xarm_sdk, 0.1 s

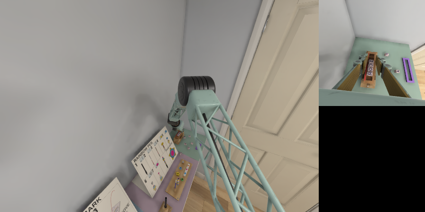R 943 567 110, 62 0 -79, 0 -100 0, 32. Base. Camera 57 260 863, 75 49 -45, 54 -84 0
arm.set_servo_cartesian([943.4, 567.3, 110.0, 179.9, -38.1, 0.3])
arm.set_gripper_position(154)
base.move(0.0, 0.0, 0.0)

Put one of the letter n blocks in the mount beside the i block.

arm.set_servo_cartesian([940.2, 562.3, 130.1, 177.6, -37.1, 3.2])
